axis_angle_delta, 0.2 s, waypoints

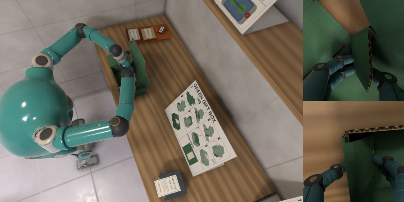R 528 -20 878, 4 8 -100, -2 100 7, 51, tips 0 -18 145, 12 44 146, -12 56 147. L 578 168 867, 30 -3 -95, 67 -71 23, 0, tips 0 11 146, 12 -6 145, -12 -2 143. Base. Camera 399 -648 1979, 19 44 -88, 94 -35 3

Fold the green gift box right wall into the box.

right position: 0.2 0.0 -0.2; rotation: -0.80 0.61 -0.02 0.2; gripper: 4.8; thumb: 0.0 0.4 -0.1; index: 0.0 -0.4 0.0; middle: 0.0 -0.4 0.0
left position: 0.0 0.1 -1.6; rotation: 0.51 0.86 -0.04 1.2; thumb: 0.0 -1.2 -0.5; index: 0.0 0.5 -0.1; middle: 0.0 0.1 0.1
base: 0.0 0.0 0.0
